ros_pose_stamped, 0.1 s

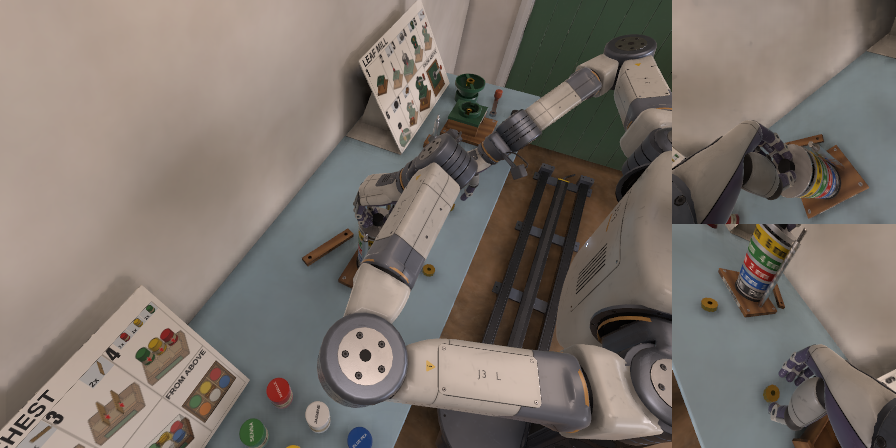R 404 -211 901, 0 0 -100, 87 50 0, 39, tips 15 20 124, 21 74 125, 4 75 125, -13 75 122, -27 77 109. L 499 41 1043, 0 2 -100, -100 -1 0, 15, tips 15 -32 124, 21 -61 126, 3 -63 125, -12 -57 122, -28 -58 109. Base. Camera 311 505 1657, 33 -52 -79, -87 -50 -3
right_pose: {position: {x: 0.4039, y: -0.2113, z: 0.9012}, orientation: {x: -0.501, y: -0.865, z: -0.003, w: 0.000}}
right_gripper: {position: 0.0393}
right_thumb: {thumb_x: 0.0153, thumb_y: 0.0200, thumb_z: 0.1243}
right_index: {index_x: 0.0210, index_y: 0.0739, index_z: 0.1252}
right_middle: {middle_x: 0.0043, middle_y: 0.0746, middle_z: 0.1249}
right_ring: {ring_x: -0.0126, ring_y: 0.0749, ring_z: 0.1215}
right_little: {little_x: -0.0274, little_y: 0.0771, little_z: 0.1091}
left_pose: {position: {x: 0.4986, y: 0.0407, z: 1.0427}, orientation: {x: -0.709, y: 0.705, z: 0.008, w: 0.008}}
left_gripper: {position: 0.0153}
left_thumb: {thumb_x: 0.0148, thumb_y: -0.0317, thumb_z: 0.1240}
left_index: {index_x: 0.0214, index_y: -0.0606, index_z: 0.1256}
left_middle: {middle_x: 0.0034, middle_y: -0.0635, middle_z: 0.1254}
left_ring: {ring_x: -0.0121, ring_y: -0.0568, ring_z: 0.1219}
left_little: {little_x: -0.0279, little_y: -0.0584, little_z: 0.1093}
base: {forward: 0.0000, left: 0.0000, turn_left: 0.000}

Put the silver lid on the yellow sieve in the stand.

right_pose: {position: {x: 0.4040, y: -0.2112, z: 0.9013}, orientation: {x: -0.501, y: -0.865, z: -0.003, w: 0.000}}
right_gripper: {position: 0.0397}
right_thumb: {thumb_x: 0.0153, thumb_y: 0.0197, thumb_z: 0.1243}
right_index: {index_x: 0.0210, index_y: 0.0741, index_z: 0.1252}
right_middle: {middle_x: 0.0043, middle_y: 0.0738, middle_z: 0.1246}
right_ring: {ring_x: -0.0126, ring_y: 0.0748, ring_z: 0.1215}
right_little: {little_x: -0.0276, little_y: 0.0779, little_z: 0.1091}
left_pose: {position: {x: 0.4987, y: 0.0406, z: 1.0337}, orientation: {x: -0.710, y: 0.705, z: 0.005, w: 0.010}}
left_gripper: {position: 0.0003}
left_thumb: {thumb_x: 0.0159, thumb_y: -0.0466, thumb_z: 0.1195}
left_index: {index_x: 0.0206, index_y: -0.0512, index_z: 0.1225}
left_middle: {middle_x: 0.0039, middle_y: -0.0568, middle_z: 0.1226}
left_little: {little_x: -0.0278, little_y: -0.0584, little_z: 0.1094}
base: {forward: 0.0000, left: -0.0001, turn_left: 0.000}
